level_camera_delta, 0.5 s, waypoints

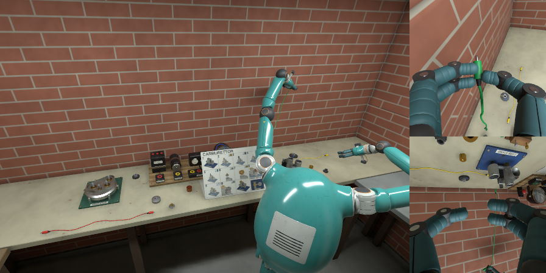R 902 729 1175, -47 59 65, -83 -5 -55, 26, tips 0 -22 129, 12 21 130, -12 21 130. L 645 391 1550, 59 52 61, 60 22 -77, 5, tips 0 13 130, 12 -7 130, -12 -10 131. Base. Camera 971, 0 46 89, 100 -1 0

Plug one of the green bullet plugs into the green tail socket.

R503501501500500500501t500500500i500501500m500500500 L503501501500500500497t500497498i500500500m500504498 B490508500
